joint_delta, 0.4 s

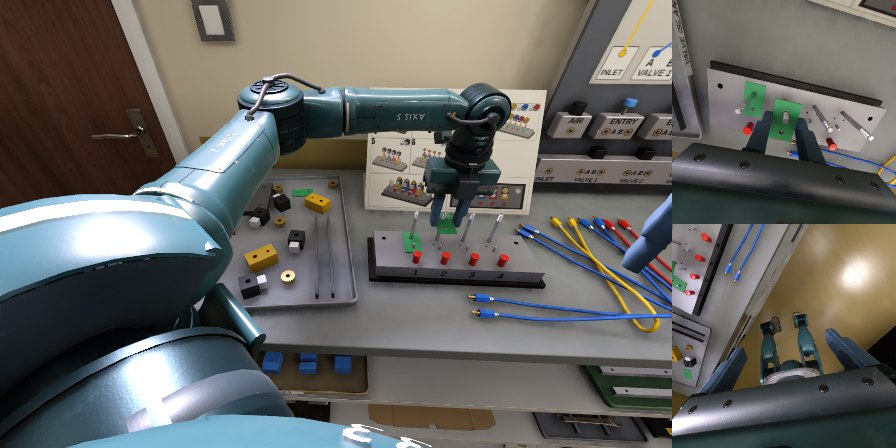R joints 126 25 -89 103 -54 98 -99, 349 -51 1206, 0 0 -100, 0 -100 0, 110. L joints 95 38 -94 81 -86 90 -95, 540 219 1008, 0 1 -100, 67 -74 0, 33. Torso joints 416. Base. Head 46 40. Camera 89 61 1354, 54 55 -64, 72 -70 0

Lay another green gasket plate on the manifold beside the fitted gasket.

L457500487501473455502467 B500500500 E499500
